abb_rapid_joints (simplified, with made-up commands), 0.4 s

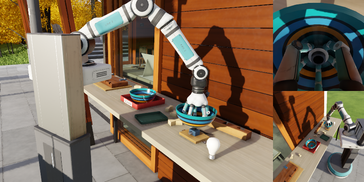R joints 62 54 88 0 38 91, 337 -518 94, 0 0 -100, -89 -45 0, 52, tips 0 -34 146, 32 -10 146, 20 27 146, -20 27 146, -32 -10 146. Torso joints 862. Base. Camera -668 -878 547, 78 57 -28, 59 -81 1
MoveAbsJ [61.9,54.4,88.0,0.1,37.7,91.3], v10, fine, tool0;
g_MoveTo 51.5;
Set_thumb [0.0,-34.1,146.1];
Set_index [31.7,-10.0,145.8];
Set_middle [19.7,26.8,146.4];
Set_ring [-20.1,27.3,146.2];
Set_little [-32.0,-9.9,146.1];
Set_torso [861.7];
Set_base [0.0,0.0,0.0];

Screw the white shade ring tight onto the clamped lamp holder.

MoveAbsJ [62.0,54.3,88.1,0.6,37.6,117.7], v10, fine, tool0;
g_MoveTo 36.0;
Set_thumb [0.0,-21.3,140.9];
Set_index [15.9,-2.0,139.1];
Set_middle [5.2,13.3,138.6];
Set_ring [-10.4,10.5,138.5];
Set_little [-12.7,-8.2,138.4];
Set_base [-0.1,0.1,0.0];
